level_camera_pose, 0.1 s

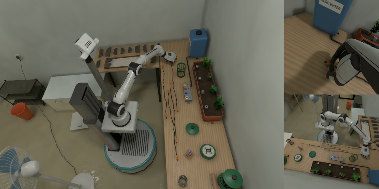R 127 1380 1390, 1 97 24, 100 0 -2, 0, tips 25 53 154, 26 79 156, 9 63 90, -14 59 81, -31 59 73. Base. Camera 1402, -12 81 57, 99 14 0
R532845598501597524600500498000t500500500i500500500m500500500r500500500l500500500 B500500500

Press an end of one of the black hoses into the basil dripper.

R531841596501597524600500498001t504523487i505478486m500501500r500502499l501500500
